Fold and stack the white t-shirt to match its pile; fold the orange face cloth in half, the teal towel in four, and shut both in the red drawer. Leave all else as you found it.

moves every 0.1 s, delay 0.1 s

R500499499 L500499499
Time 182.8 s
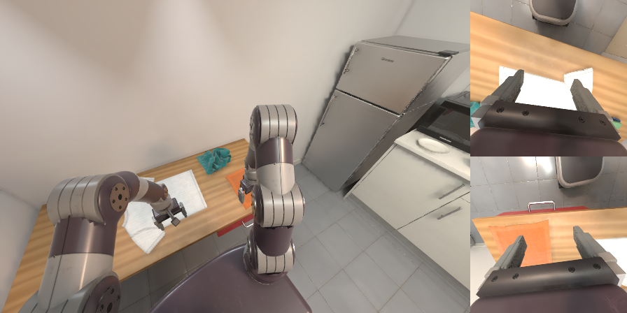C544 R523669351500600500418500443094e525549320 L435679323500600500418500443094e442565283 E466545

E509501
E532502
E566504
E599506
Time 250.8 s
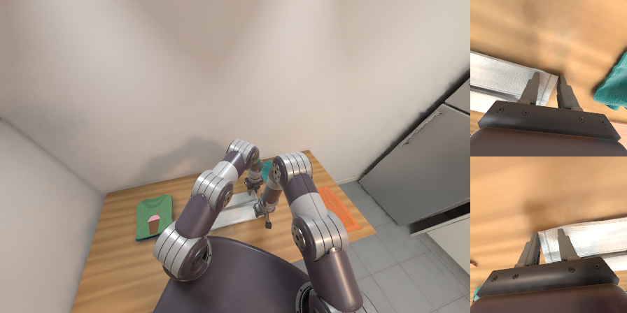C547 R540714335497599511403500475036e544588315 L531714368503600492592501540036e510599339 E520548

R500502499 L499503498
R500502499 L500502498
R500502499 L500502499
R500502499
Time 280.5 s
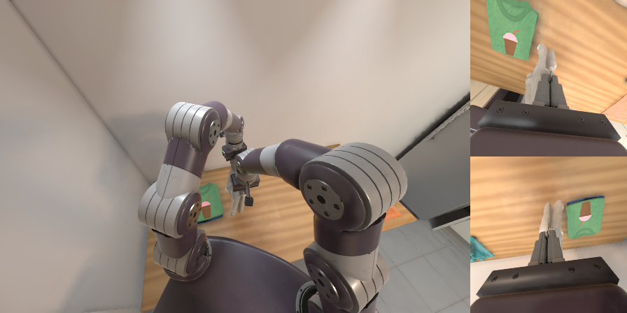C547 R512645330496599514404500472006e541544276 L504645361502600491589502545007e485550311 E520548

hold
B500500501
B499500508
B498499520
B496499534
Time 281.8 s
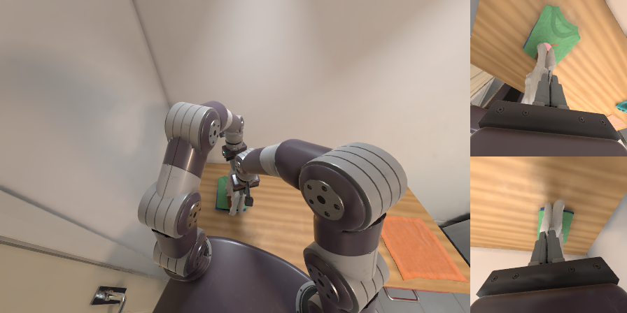C547 R512645330496599514404500472006e541544276 L504645361502600491589502545007e485550311 E520548

B493498565
B493498557
B494499546
B496499533
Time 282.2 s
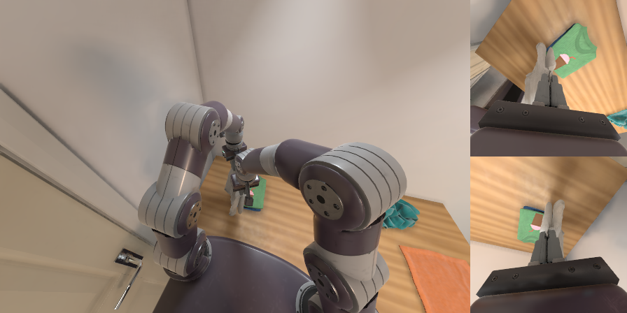C547 R512645331496599514404500472006e541544276 L504645361502600491589502545007e484550311 E520548

B498500519
hold
hold
hold
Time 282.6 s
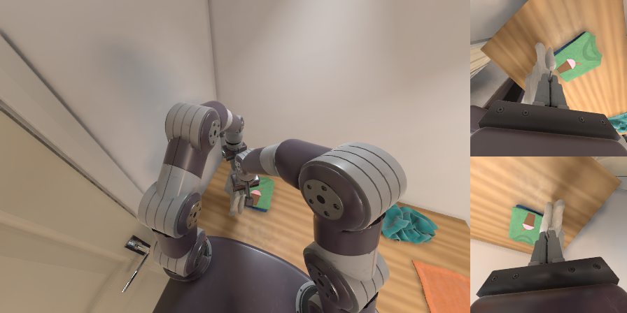C547 R512645331496599514404500472006e541544276 L504645361502600491589502545007e485550311 E520548

hold
hold
hold
hold
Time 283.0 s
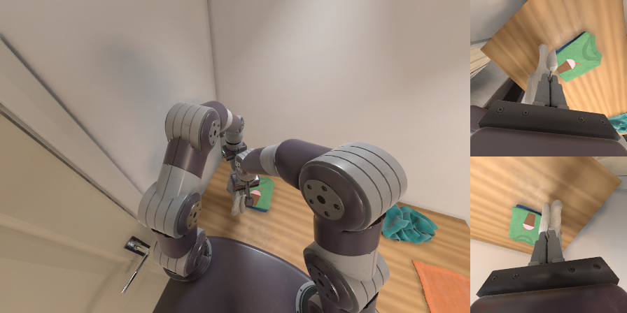C547 R512645330496599514404500472006e541544276 L504645361502600491589502545007e485550311 E520548

hold
hold
hold
hold
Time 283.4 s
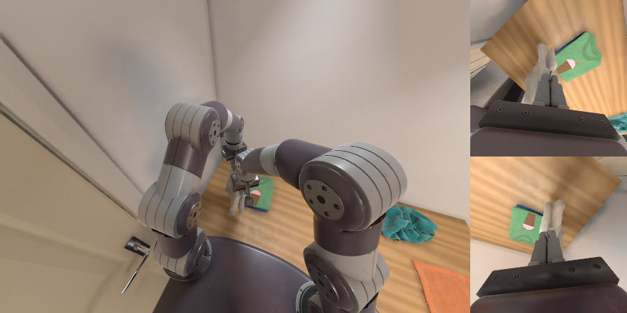C547 R512645330496599514404500472006e541544276 L504645361502600491589502545007e485550311 E520548

hold
hold
hold
hold
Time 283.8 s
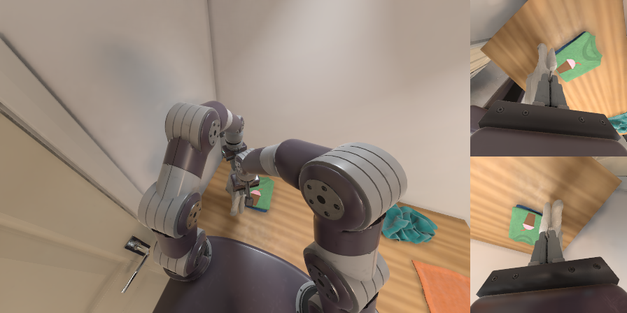C547 R512645330496599514404500472006e541544276 L504645361502600491589502545007e485550311 E520548

hold
R501499499
R502499500500499500500 L501498500
R503499502501498500500 L502498502501498500500
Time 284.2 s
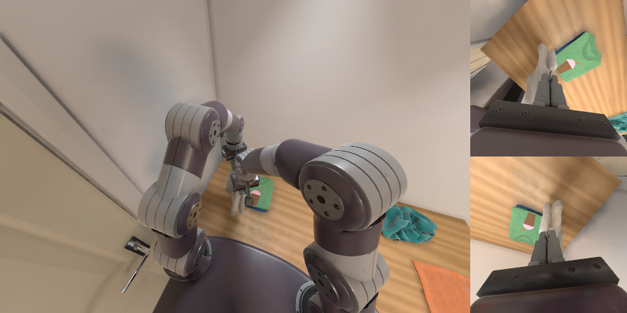C547 R512645331496599514404500472006e541544276 L504645361502600491589502545007e485550311 E520548

R505499503501498499500 L503499503501497499500
R507499505501497499500 L503499504501497499500
R508498507501496499500 L503498505501497499500
R509498508502495498500 L504498507502496498500
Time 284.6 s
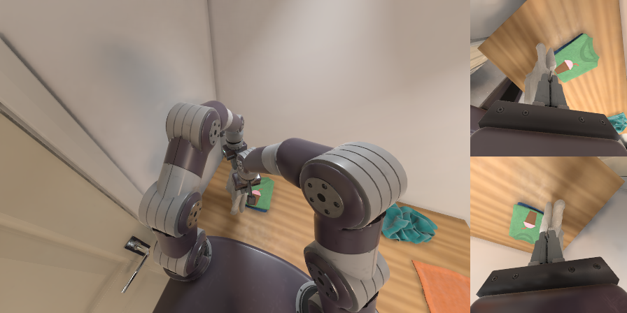C547 R515645333496599515405501469006e542544277 L505645363504600492588501548007e485550312 E520548

R510498510502495498500 L505498508502495498500
R512498511502494498500 L505498509502495498500
R514498513502493498500 L506498511502495498500
R515498514502493497500 L507498512503494498500
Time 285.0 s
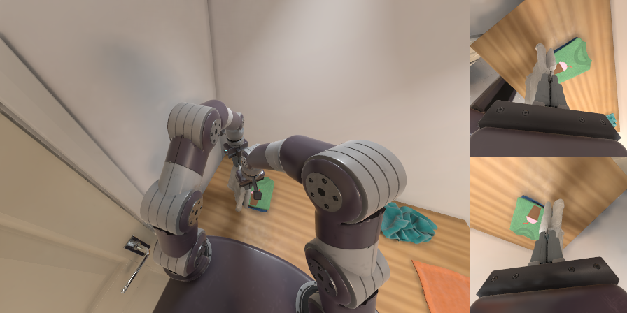C547 R519644338497598517408504461006e544545279 L507644367507600495584497554007e485551314 E520548

R515497516503493497500 L507497512503493497500
R516497517503492497500 L508497513503492497500
R517498518503491497500 L508497514504492497500
R518498519503491497500 L509498514504492497500
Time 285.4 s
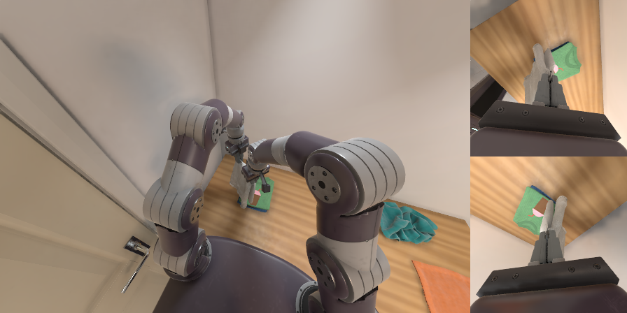C547 R526644346499598521414510450006e546546282 L510644374511599501577491563007e486552316 E520548

R519498520503490497500 L509498515503492497500
R519498521503490496500 L509498515503492497500
R519499522504490496500 L509498515504491497500
R519499522504490496500 L510499515504491497500
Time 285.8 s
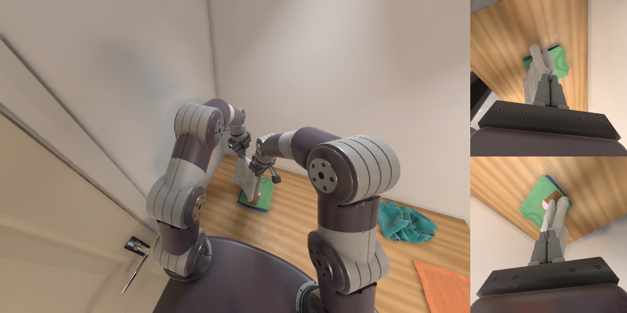C547 R533643355501597524422515440006e548548286 L513643380515599506570485570006e486554318 E520548

R520499522504490496500 L510499515504491496500
R520498523504490497500 L510499515504491496500
R519499524503490497500 L510499515504491497500
R519499523503490496500 L511499515504491497500
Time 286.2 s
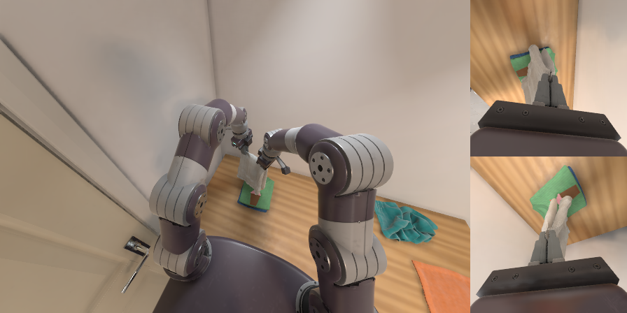C547 R541643365501596529432522430006e552551291 L517643387518597513559478578006e488556320 E520548

R519500523504490496500 L511500514504491496500
R518500523504490497500 L511500514504491496500
R517500522503490497500 L510500513504492497500
R516501521503491496500 L510500513503492497500
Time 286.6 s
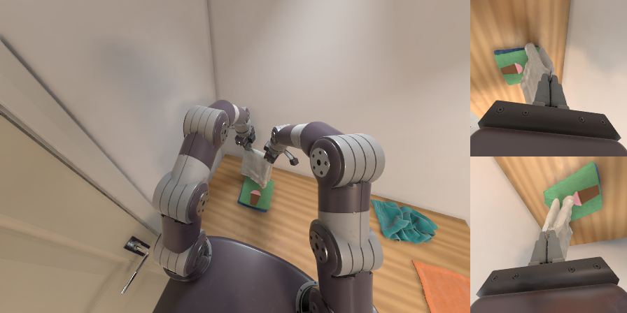C547 R548644375501594533445528422006e555556297 L522644393521596521548472583006e489558322 E520548

R516501521504491496500 L510500512503492497500
R515500520504492497500 L509501511503493497500
R514500518503492498500 L509500510504493497500
R512500517503493498500 L508500509503494498500
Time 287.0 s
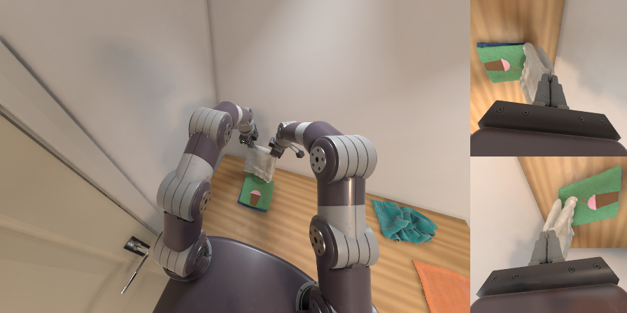C547 R555644385501593537458534416006e558560301 L526644399522593528536465587006e491561324 E520548

R512501516503493497500 L508500508503494498500
R510500515502494497500 L507500507502494498500
R509500513502494498500 L506501507502495498500
R508500511502495499500 L505500506502496498500
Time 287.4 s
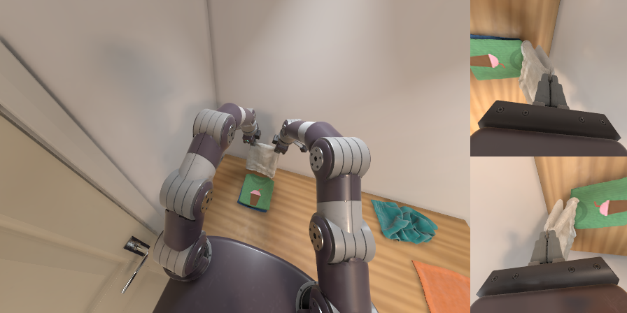C547 R559645392500592540466537414006e560565305 L529645403522592532528462588006e493563326 E520548

R507500509502496499500 L505499504502497498500
R506499507502497498500 L504499503502497499500
R505499505 L503500502501497499500
R503499503501498499500 L502500501
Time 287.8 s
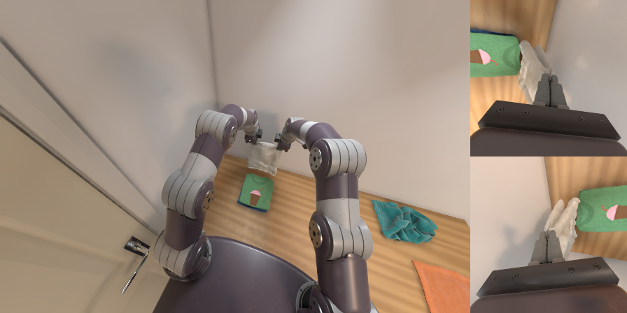C547 R562645396500591542472540413006e561568307 L531645405522591535523460589006e494564326 E520548

R501499501 L502499500
R501499500
L500498499
hold
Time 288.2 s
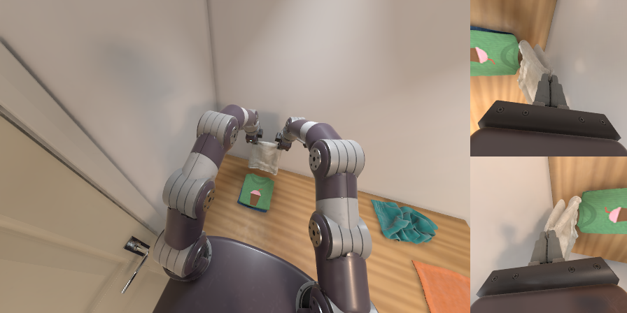C547 R563646397500591542473540413006e562568307 L531645406523591535522460589006e494564326 E520548

hold
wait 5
R500500502 L501500502
R501501505 L501502505
R503504509 L502504509501499500500
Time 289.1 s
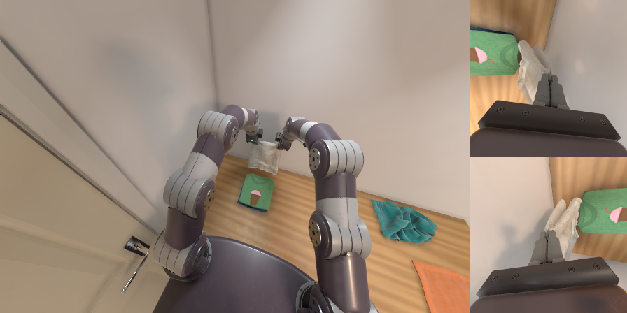C547 R563646398500591542473540413006e562570309 L531646407523591535522460589006e494565328 E520548

R503506511 L503506511
R503509509 L503508509
R502511505 L502511506
R501512502 L501512502
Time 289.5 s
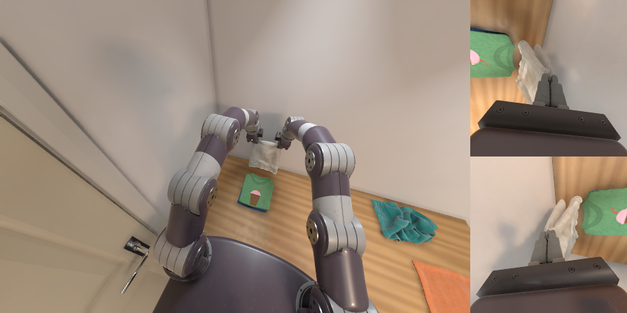C547 R564650402500591542473540413006e562576312 L532650411522591536522459589006e495570331 E520548

R500513499 L500513500
R499513497 L499514498
R499513496 L499514496
R498512492 L498511492
